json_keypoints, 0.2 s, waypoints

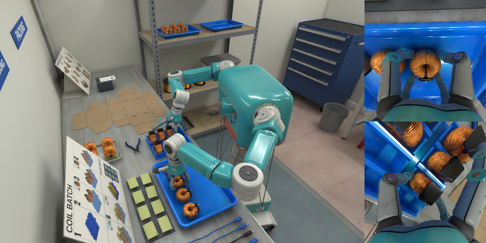R 447 -16 841, 34 9 -94, 27 -96 0, 55, tips 0 -37 123, 97 0 107, 0 31 123, -98 0 107. L 451 318 824, 0 0 -100, 86 -51 0, 56, tips 0 36 123, 35 0 123, 0 -33 123, -34 0 123. Base. Camera 510 957 1604, -11 -81 -58, -99 15 -2
{"right": {"points": [406.3, -27.4, 953.5, 437.3, 20.2, 841.3, 457.2, -52.3, 841.2], "thumb": [0.0, -37.1, 122.7], "index": [97.1, 0.0, 107.1], "middle": [0.0, 31.5, 122.9], "ring": [-98.2, 0.0, 106.5]}, "left": {"points": [451.7, 317.9, 944.4, 484.2, 299.0, 824.3, 418.8, 337.3, 824.5], "thumb": [0.0, 36.4, 122.9], "index": [35.2, 0.0, 123.1], "middle": [0.0, -32.8, 122.7], "ring": [-33.8, 0.0, 122.9]}, "base": [0.0, 0.0, 0.000]}

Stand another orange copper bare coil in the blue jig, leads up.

{"right": {"points": [406.0, -26.7, 953.3, 438.4, 14.7, 841.0, 455.0, -45.4, 841.0], "thumb": [0.0, -38.0, 122.7], "index": [97.1, 0.0, 108.1], "middle": [0.0, 32.5, 122.9], "ring": [-98.5, 0.0, 106.3]}, "left": {"points": [451.8, 318.0, 944.7, 477.9, 302.9, 824.6, 425.2, 333.7, 824.8], "thumb": [0.0, 18.0, 117.1], "index": [7.3, 0.0, 112.5], "middle": [0.0, -6.8, 112.2], "ring": [-6.6, 0.0, 112.2]}}
